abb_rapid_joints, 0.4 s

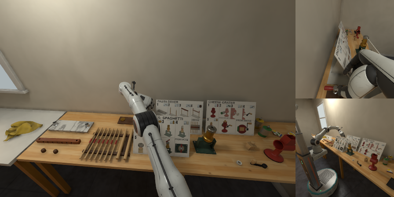R joints -7 60 39 -82 115 106, 817 -92 215, 34 -27 -90, -59 -81 2, 22, tips 21 36 176, 21 97 178, 9 62 105, -14 57 94, -31 56 85. Torso joints 504. Base. Camera 29 133 813, 82 -23 -53, -27 -96 0
MoveAbsJ [-7.5,59.5,38.7,-81.7,115.1,105.6], vmax, fine, tool0;
g_MoveTo 22.3;
Set_thumb [21.3,35.9,176.4];
Set_index [21.5,97.4,178.3];
Set_middle [9.0,61.7,105.0];
Set_ring [-14.0,56.8,93.9];
Set_little [-30.5,55.6,84.7];
Set_torso [503.9];
Set_base [0.0,0.0,0.0];

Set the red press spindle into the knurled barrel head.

MoveAbsJ [-7.6,71.3,24.3,-84.1,119.6,105.5], vmax, fine, tool0;
g_MoveTo 22.5;
Set_thumb [21.2,35.7,176.4];
Set_index [21.2,97.5,178.0];
Set_middle [8.8,61.8,105.2];
Set_ring [-14.1,56.8,94.0];
Set_little [-30.3,55.6,85.0];
Set_base [0.0,-0.1,0.0];
